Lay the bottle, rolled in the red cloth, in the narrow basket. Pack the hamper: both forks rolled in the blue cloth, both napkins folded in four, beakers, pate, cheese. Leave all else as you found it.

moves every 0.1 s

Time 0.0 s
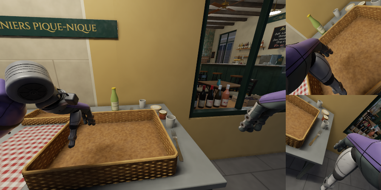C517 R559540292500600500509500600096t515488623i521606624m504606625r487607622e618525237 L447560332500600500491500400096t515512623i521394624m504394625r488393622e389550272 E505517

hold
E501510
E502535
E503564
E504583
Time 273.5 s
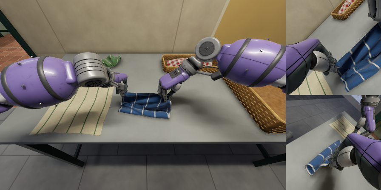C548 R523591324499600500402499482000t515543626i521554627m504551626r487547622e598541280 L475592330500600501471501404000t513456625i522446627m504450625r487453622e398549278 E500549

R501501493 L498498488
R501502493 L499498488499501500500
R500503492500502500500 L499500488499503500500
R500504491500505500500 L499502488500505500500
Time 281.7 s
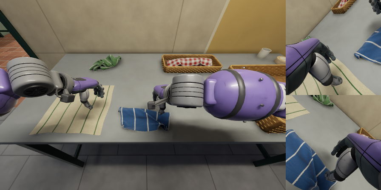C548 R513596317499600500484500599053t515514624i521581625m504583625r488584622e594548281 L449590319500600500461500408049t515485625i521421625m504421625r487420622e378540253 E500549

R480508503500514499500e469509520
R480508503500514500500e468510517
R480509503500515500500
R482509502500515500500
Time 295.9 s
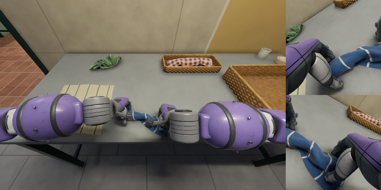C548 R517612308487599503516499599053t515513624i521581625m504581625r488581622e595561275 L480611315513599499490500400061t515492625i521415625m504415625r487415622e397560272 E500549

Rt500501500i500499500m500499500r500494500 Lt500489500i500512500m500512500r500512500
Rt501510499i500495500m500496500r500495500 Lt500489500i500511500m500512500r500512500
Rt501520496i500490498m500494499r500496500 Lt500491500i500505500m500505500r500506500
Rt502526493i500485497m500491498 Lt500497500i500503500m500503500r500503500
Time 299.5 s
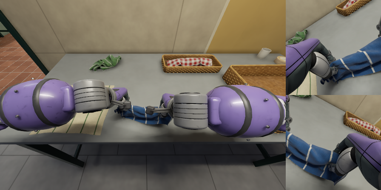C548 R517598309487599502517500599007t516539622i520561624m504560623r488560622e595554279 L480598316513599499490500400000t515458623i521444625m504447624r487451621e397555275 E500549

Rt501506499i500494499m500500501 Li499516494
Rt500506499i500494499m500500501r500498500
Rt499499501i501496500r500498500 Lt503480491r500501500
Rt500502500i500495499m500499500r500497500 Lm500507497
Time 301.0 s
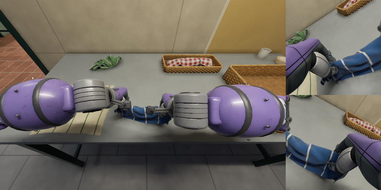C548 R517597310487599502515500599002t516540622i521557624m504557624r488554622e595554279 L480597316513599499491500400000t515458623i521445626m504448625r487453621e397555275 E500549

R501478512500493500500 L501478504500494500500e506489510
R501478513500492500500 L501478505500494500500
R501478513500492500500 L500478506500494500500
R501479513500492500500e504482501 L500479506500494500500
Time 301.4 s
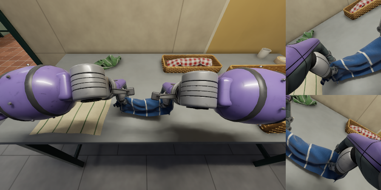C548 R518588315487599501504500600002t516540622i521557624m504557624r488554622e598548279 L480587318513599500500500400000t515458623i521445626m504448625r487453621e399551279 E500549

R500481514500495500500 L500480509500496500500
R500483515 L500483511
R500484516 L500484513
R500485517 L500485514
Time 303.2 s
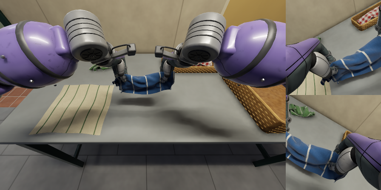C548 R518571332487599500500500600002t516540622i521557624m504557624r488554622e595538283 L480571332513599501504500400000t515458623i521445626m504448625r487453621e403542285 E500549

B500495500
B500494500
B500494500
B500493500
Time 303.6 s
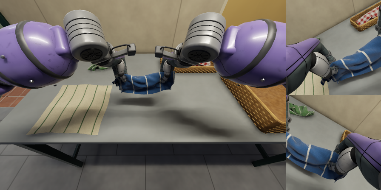C548 R518572332487599500500500600002t516540622i521557624m504557624r488554622e595538283 L479571332513599501504500400000t515458623i521445626m504448625r487453621e403542285 E500549

B500492500
B500491500
B500491500
B500490500
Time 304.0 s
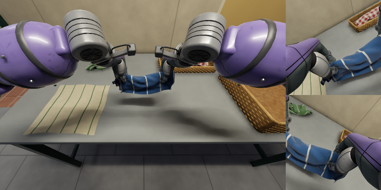C548 R518572332487599500500500600002t516540622i521557624m504557624r488554622e594538283 L479571332513599501504500400000t515458623i521445626m504448625r487453621e403542285 E500549

B500490500
B500490500
B500489500
B500489500
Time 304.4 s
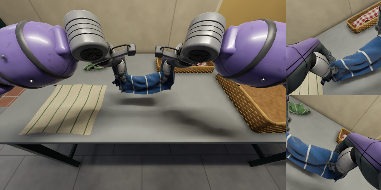C548 R518571332487599500500500600002t516540622i521557624m504557624r488554622e594538283 L480571332513599501504500400000t515458623i521445626m504448625r487453621e403542285 E500549

B500489500
B500489500
B500490500
B500490500
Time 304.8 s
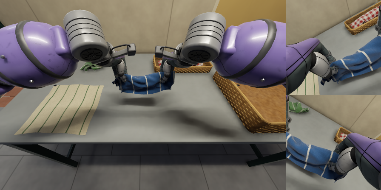C548 R518572332487599500500500600002t516540622i521557624m504557624r488554622e594538283 L479571332513599501504500400000t515458623i521445626m504448625r487453621e403542285 E500549

B500490500
B500491500
B500492500
B500492500
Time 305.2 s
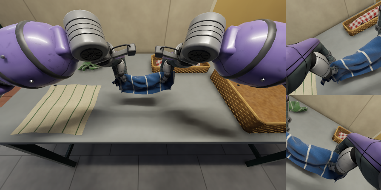C548 R518572332487599500500500600002t516540622i521557624m504557624r488554622e595538283 L479571332513599501504500400000t515458623i521445626m504448625r487453621e403542285 E500549

B500493500
B500494500
B500494500
B500495500
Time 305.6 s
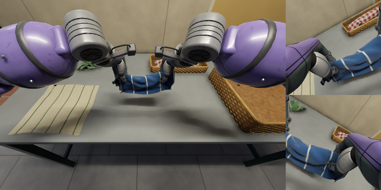C548 R518571332487599500500500600002t516540622i521557624m504557624r488554622e595538283 L479571332513599501504500400000t515458623i521445626m504448625r487453621e404542285 E500549

B500497500
B500498500
hold
hold
B500499500
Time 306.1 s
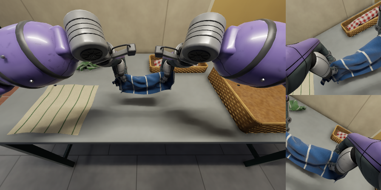C548 R518571332487599500500500600002t516540622i521557624m504557624r488554622e595538283 L479571332513599501504500400000t515458623i521445626m504448625r487453621e403542285 E500549

B500498500
B500497500
B500496500
B500495500
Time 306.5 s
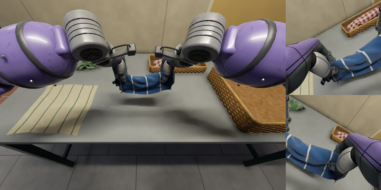C548 R518572332487599500500500600002t516540622i521557624m504557624r488554622e595538283 L479571332513599501504500400000t515458623i521445626m504448625r487453621e404542285 E500549

B500494500
B500493500
B500492500
B500491500
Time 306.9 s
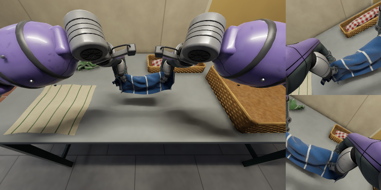C548 R518571332487599500500500600002t516540622i521557624m504557624r488554622e595538283 L479571332513599501504500400000t515458623i521445626m504448625r487453621e404542285 E500549

B500491500
B500491500
B500490500
B500489500
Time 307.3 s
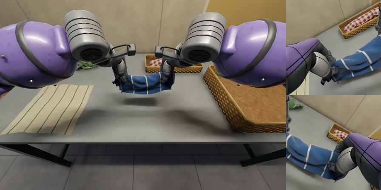C548 R518571332487599500500500600002t516540622i521557624m504557624r488554622e595538283 L480571332513599501504500400000t515458623i521445626m504448625r487453621e404542285 E500549

B500489500
B500489500
B500490500
B500490500
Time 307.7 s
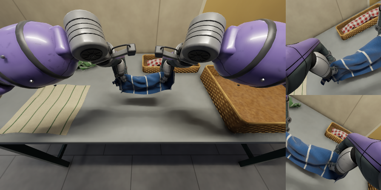C548 R518571332487599500500500600002t516540622i521557624m504557624r488554622e595538283 L479571332513599501504500400000t515458623i521445626m504448625r487453621e403542285 E500549

B500489500
B500489500
B500491500
B500492500
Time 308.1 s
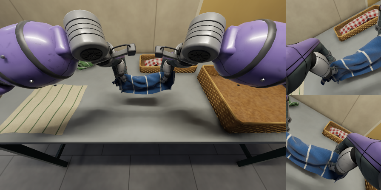C548 R518572332487599500500500600002t516540622i521557624m504557624r488554622e595538283 L479571332513599501504500400000t515458623i521445626m504448625r487453621e403542285 E500549

B500492501
B500492501
B500493500
B500494499
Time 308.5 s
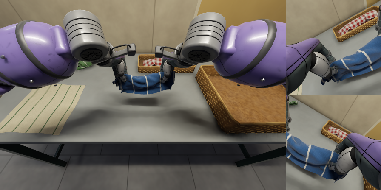C548 R518572332487599500500500600002t516540622i521557624m504557624r488554622e595538283 L479571332513599501504500400000t515458623i521445626m504448625r487453621e404542285 E500549

B500495500
B500496500
B500497500
B500498500
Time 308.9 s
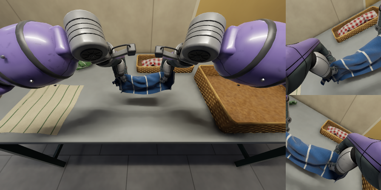C548 R518572332487599500500500600002t516540622i521557624m504557624r488554622e595538283 L479571332513599501504500400000t515458623i521445626m504448625r487453621e403542285 E500549

hold
B500499500
B500498500
B500497500
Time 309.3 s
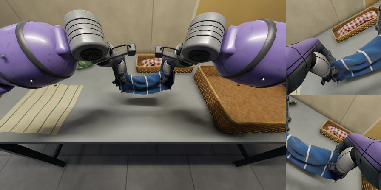C548 R518571332487599500500500600002t516540622i521557624m504557624r488554622e595538283 L480571332513599501504500400000t515458623i521445626m504448625r487453621e404542285 E500549

B500497500
B500496500
B500494500
B500493500
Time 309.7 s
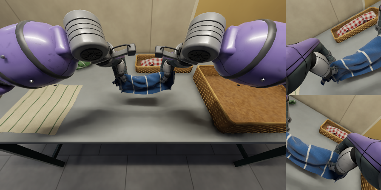C548 R518571332487599500500500600002t516540622i521557624m504557624r488554622e596538283 L480571332513599501504500400000t515458623i521445626m504448625r487453621e404542285 E500549

B500493500
B500492500
B500491500
B500491500
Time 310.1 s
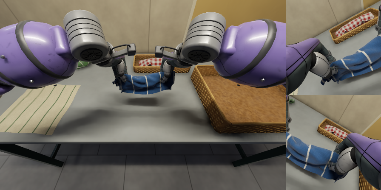C548 R518571332487599500500500600002t516540622i521557624m504557624r488554622e595538283 L480571332513599501504500400000t515458623i521445626m504448625r487453621e404542285 E500549

B500490500
B500489500
B500489500
B500490500
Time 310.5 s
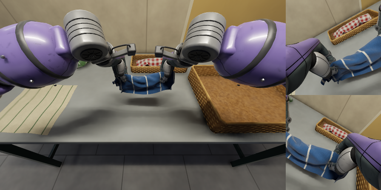C548 R518572332487599500500500600002t516540622i521557624m504557624r488554622e595538283 L479571332513599501504500400000t515458623i521445626m504448625r487453621e403542285 E500549

B500490500
B500489500
B500489500
B500490500
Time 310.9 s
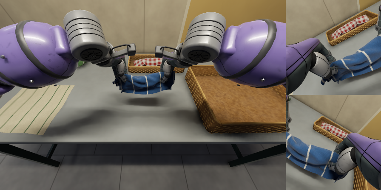C548 R518571332487599500500500600002t516540622i521557624m504557624r488554622e596538283 L480571332513599501504500400000t515458623i521445626m504448625r487453621e404542285 E500549

B500491500
B500491500
B500491500
B500492500
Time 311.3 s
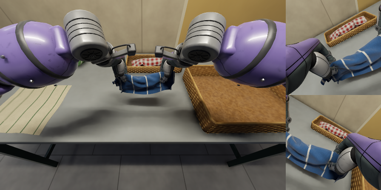C548 R518571332487599500500500600002t516540622i521557624m504557624r488554622e596538283 L480571332513599501504500400000t515458623i521445626m504448625r487453621e404542285 E500549

B500493500
B500494500
B500495500
B500496500
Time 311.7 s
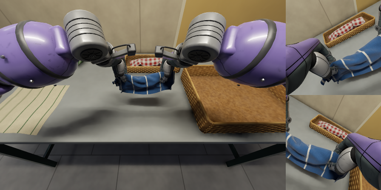C548 R518571332487599500500500600002t516540622i521557624m504557624r488554622e595538283 L479571332513599501504500400000t515458623i521445626m504448625r487453621e404542285 E500549

B500497500
B500498500
hold
B500499500
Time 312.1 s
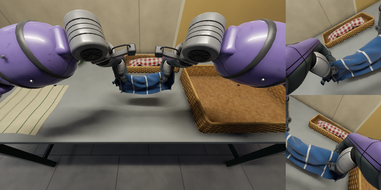C548 R518572332487599500500500600002t516540622i521557624m504557624r488554622e595538283 L479571332513599501504500400000t515458623i521445626m504448625r487453621e403542285 E500549

B500498500
B500497500
B500497500
B500496500
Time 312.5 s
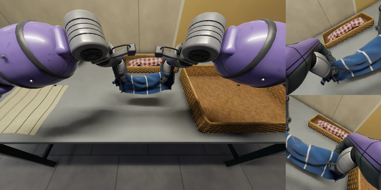C548 R518572332487599500500500600002t516540622i521557624m504557624r488554622e595538283 L479571332513599501504500400000t515458623i521445626m504448625r487453621e403542285 E500549

B500495500
B500493500
B500492500
B500492500
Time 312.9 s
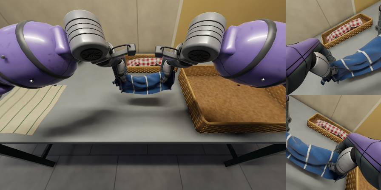C548 R518571332487599500500500600002t516540622i521557624m504557624r488554622e596538283 L480571332513599501504500400000t515458623i521445626m504448625r487453621e404542285 E500549

B500492500
B500491500
B500490500
B500490500
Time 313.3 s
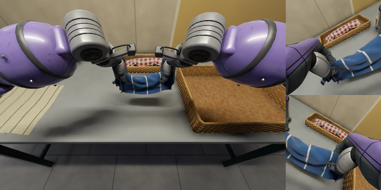C548 R518571332487599500500500600002t516540622i521557624m504557624r488554622e595538283 L480571332513599501504500400000t515458623i521445626m504448625r487453621e404542285 E500549

B500489500
B500489500
B500489500
B500489500
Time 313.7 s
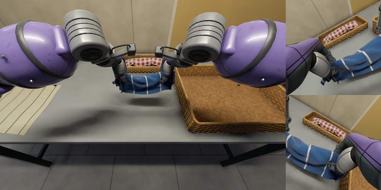C548 R518571332487599500500500600002t516540622i521557624m504557624r488554622e595538283 L479571332513599501504500400000t515458623i521445626m504448625r487453621e403542285 E500549

B500490500
B500490500
B500490500
B500491501
